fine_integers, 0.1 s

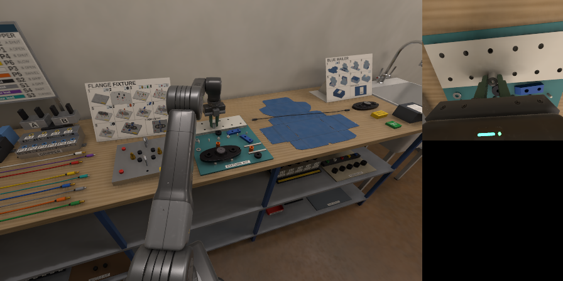R 655 -430 51, -1 0 -100, -17 -98 0, 21. Camera -91 -40 627, 69 -34 -63, -45 -89 0
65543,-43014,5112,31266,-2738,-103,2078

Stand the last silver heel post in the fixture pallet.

65385,-42611,7644,31255,-2738,-86,978
